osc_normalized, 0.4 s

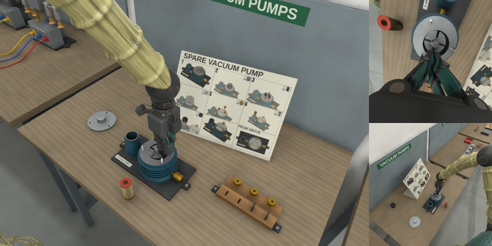R 636 -379 1026, -1 0 -100, 100 0 -1, 3. Base. Camera 237 -739 1653, 58 42 -70, 60 -80 2

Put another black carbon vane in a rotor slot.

[0.001, 0.009, -0.061, 0.000, 0.000, 0.000, 1.00, 0.000, 0.000, 0.000]
